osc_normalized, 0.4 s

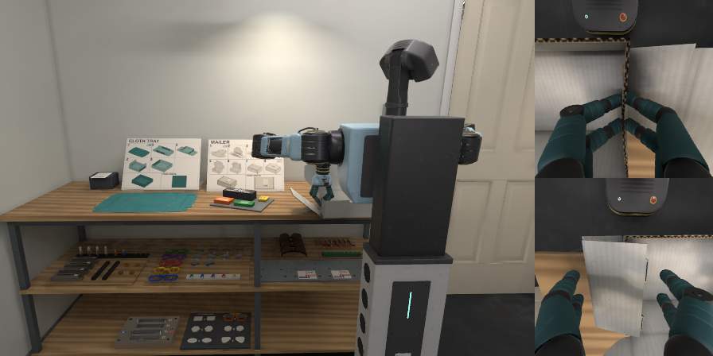R 441 -104 83, 1 3 -100, -3 100 3, 105, tips 19 -66 131, 19 55 131, -19 55 132, -19 -67 131. L 448 130 46, 1 0 -100, -1 100 0, 0, tips 19 6 130, 19 -8 124, -19 -6 124, -19 7 124. Base. Camera -952 429 514, 97 -4 -25, -4 -100 1

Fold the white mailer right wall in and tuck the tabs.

[-0.002, -0.164, 0.192, 0.407, 0.012, -0.001, -0.60, 0.000, 0.000, 0.000, 0.000, -0.090, 0.000, 0.000, -0.100, 0.000, 0.000, 0.000, 0.000, 0.000, 0.000, 0.000, 0.000, 0.000, 0.000, 1.00, 0.000, 0.000, 0.000, 0.000, 0.000, 0.000, 0.000, 0.000, 0.000, 0.000, 0.000, 0.000, 0.000, 0.000, 0.000]
